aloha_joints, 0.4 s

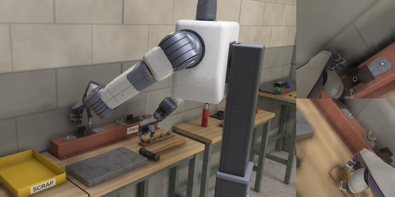R joints 20 64 -76 112 -6 -47 87, 380 -282 28, 0 0 -100, 100 2 0, 15, tips 15 26 124, 15 67 126, 6 44 75, -10 40 66, -22 39 60. L joints 52 0 -70 60 24 -56 42, 632 -97 127, 0 -1 -100, -93 36 -1, 64, tips 15 -7 125, 21 -86 126, 4 -86 126, -13 -82 122, -28 -86 109. Torso joints 859. Base. Camera -238 1145 669, 38 -89 -26, -91 -41 5
[0.912, 0.004, -1.222, 1.052, 0.426, -0.974, 0.732, 0.66, 0.015, -0.007, 0.125, 0.021, -0.086, 0.126, 0.004, -0.086, 0.126, -0.013, -0.082, 0.122, -0.028, -0.086, 0.109, 0.345, 1.112, -1.323, 1.960, -0.105, -0.818, 1.517, 0.15, 0.015, 0.026, 0.124, 0.015, 0.067, 0.126, 0.006, 0.044, 0.075, -0.010, 0.040, 0.066, -0.022, 0.039, 0.060, 0.859, 0.000, 0.000, 0.000]

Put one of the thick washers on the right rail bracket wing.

[0.952, 0.028, -1.189, 1.152, 0.458, -1.079, 0.722, 0.66, 0.015, -0.008, 0.124, 0.021, -0.087, 0.125, 0.004, -0.086, 0.126, -0.013, -0.086, 0.122, -0.027, -0.088, 0.109, 0.345, 1.112, -1.322, 1.960, -0.104, -0.819, 1.516, 0.00, 0.015, 0.030, 0.123, 0.015, 0.062, 0.125, 0.006, 0.044, 0.075, -0.010, 0.040, 0.067, -0.021, 0.040, 0.059, 0.859, 0.000, 0.000, 0.000]
